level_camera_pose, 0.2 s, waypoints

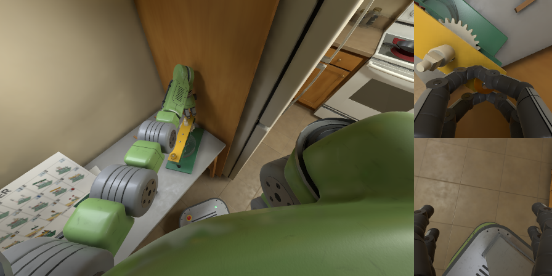R 312 1095 -170, 37 88 -29, -49 -8 -87, 126, tips 18 -74 147, 18 74 147, -18 74 147, -18 -74 147. L -101 628 520, 0 100 -1, -38 1 93, 0, tips 21 -5 140, 18 -10 147, -18 -1 142, -18 7 146. Base. Head -20 60. Camera 1661, 0 87 50, 100 0 0
R578774208537588471451492413126t500500500i500500500m500500500r500500500 L475657380500600499462501593000t500500500i500500500m500500500r500500500 B500500500 E500500

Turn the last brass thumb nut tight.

L474657380500600500500500600000t497476480i500551454m500540463r500451456
